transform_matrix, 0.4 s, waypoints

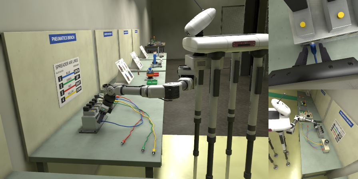R 849 164 869, 44 -7 -89, -16 -99 0, 34. Base. Camera 622 1487 1420, 0 -97 -26, -100 2 -5
matrix: 0.884 -0.156 0.441 0.849 -0.140 -0.988 -0.068 0.164 0.447 -0.001 -0.895 0.869; gripper: 0.034
base: 0.000 0.000 0.000

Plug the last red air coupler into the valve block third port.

matrix: 0.853 0.307 0.422 0.771 0.276 -0.952 0.134 0.221 0.443 0.002 -0.897 0.923
